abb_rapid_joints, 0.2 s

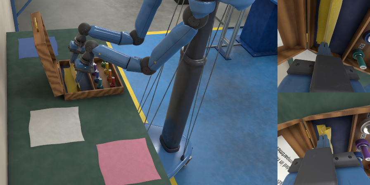R joints 7 7 100 2 -88 84, 546 -269 85, 34 -1 -94, -94 2 -34, 3. L joints -36 22 79 -11 -85 -56, 551 -77 85, 34 -1 -94, -94 2 -34, 2. Torso joints 780. Base. Camera 803 1273 1162, -33 -69 -64, -93 34 11
T_ROB_R: MoveAbsJ [7.5,6.9,100.2,2.0,-87.5,84.3], vmax, fine, tool0;
T_ROB_R: g_MoveTo 2.7;
T_ROB_L: MoveAbsJ [-36.3,22.3,78.6,-11.1,-84.6,-55.8], vmax, fine, tool0;
T_ROB_L: g_MoveTo 2.1;
Set_torso [779.6];
Set_base [0.0,0.0,0.0];

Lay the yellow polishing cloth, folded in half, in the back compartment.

T_ROB_R: MoveAbsJ [7.6,5.5,100.0,1.9,-87.5,84.1], vmax, fine, tool0;
T_ROB_R: g_MoveTo 5.1;
T_ROB_L: MoveAbsJ [-36.8,21.2,78.4,-10.3,-84.6,-55.1], vmax, fine, tool0;
T_ROB_L: g_MoveTo 0.4;
Set_base [-0.1,-0.1,0.0];
